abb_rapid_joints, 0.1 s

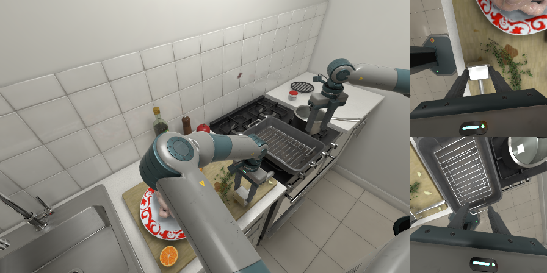R joints 128 61 -111 108 -69 97 -113, 520 -388 229, -1 0 -100, -38 -93 0, 56. L joints 118 11 -120 110 -69 65 5, 502 14 71, -1 8 -100, 99 14 0, 62. Torso joints 697. Base. Camera 190 346 788, 66 -35 -67, -51 -86 -4
T_ROB_R: MoveAbsJ [128.5,61.1,-111.0,108.4,-68.9,97.2,-112.8], vmax, fine, tool0;
T_ROB_R: g_MoveTo 56.5;
T_ROB_L: MoveAbsJ [118.0,10.8,-119.5,110.5,-69.0,64.6,4.7], vmax, fine, tool0;
T_ROB_L: g_MoveTo 61.6;
Set_torso [696.9];
Set_base [0.0,0.0,0.0];

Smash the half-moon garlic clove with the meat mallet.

T_ROB_R: MoveAbsJ [128.5,61.1,-111.0,108.5,-68.9,97.2,-112.7], vmax, fine, tool0;
T_ROB_L: MoveAbsJ [120.0,11.7,-117.7,110.4,-66.9,66.4,3.7], vmax, fine, tool0;
T_ROB_L: g_MoveTo 51.5;
Set_base [-0.1,0.0,0.0];
